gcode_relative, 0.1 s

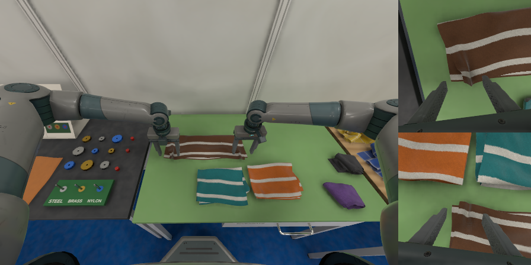R 563 -221 844, 0 0 -100, -1 100 0, 80. L 552 151 844, 1 0 -100, 0 -100 0, 80. Base. Head 0 48. Camera 135 0 1466, 67 0 -75, 0 -100 0

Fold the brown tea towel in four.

T1 G91 G1 X2.1 Y1.4 Z2.0
T2 G91 G1 X0.2 Y-1.3 Z1.5
